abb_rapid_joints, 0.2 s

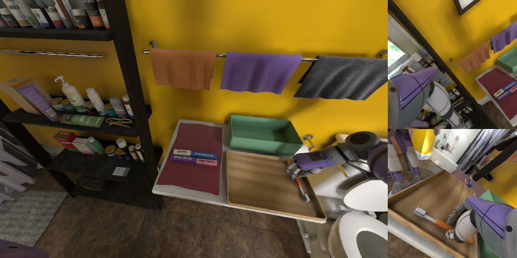R joints 86 59 -77 62 122 -73 -101, 485 -362 24, 0 0 -100, 0 100 0, 10, tips 14 33 124, 24 56 126, 6 58 125, -10 41 58. L joints 34 118 38 105 114 -87 30, 390 322 538, 0 0 -100, -100 0 0, 96, tips 15 12 123, 21 -106 124, 4 -106 125, -13 -107 122. Torso joints 410. Base. Head 9 45. Camera 174 13 533, 70 11 -70, 16 -99 0
T_ROB_R: MoveAbsJ [86.4,59.2,-77.2,61.8,121.5,-73.0,-101.0], vmax, fine, tool0;
T_ROB_R: g_MoveTo 9.6;
T_ROB_R: Set_thumb [14.5,32.8,124.3];
T_ROB_R: Set_index [24.0,56.5,125.7];
T_ROB_R: Set_middle [6.1,58.2,124.9];
T_ROB_R: Set_ring [-9.9,41.0,57.6];
T_ROB_L: MoveAbsJ [33.8,118.1,38.0,104.7,114.0,-87.4,30.4], vmax, fine, tool0;
T_ROB_L: g_MoveTo 96.0;
T_ROB_L: Set_thumb [15.0,12.0,123.1];
T_ROB_L: Set_index [21.1,-105.6,124.2];
T_ROB_L: Set_middle [4.0,-106.2,125.3];
T_ROB_L: Set_ring [-12.6,-106.9,121.5];
Set_torso [409.8];
Set_base [0.0,0.0,0.0];
Set_head [9.2,44.6];

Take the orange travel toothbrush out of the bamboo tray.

T_ROB_R: MoveAbsJ [87.2,60.5,-76.8,64.1,121.2,-73.3,-99.1], vmax, fine, tool0;
T_ROB_R: g_MoveTo 0.0;
T_ROB_R: Set_thumb [15.9,44.7,120.8];
T_ROB_R: Set_index [22.7,49.8,123.1];
T_ROB_R: Set_middle [6.3,53.9,123.1];
T_ROB_R: Set_ring [-9.9,41.4,56.8];
Set_base [0.0,-0.1,0.0];
Set_head [9.3,44.6];
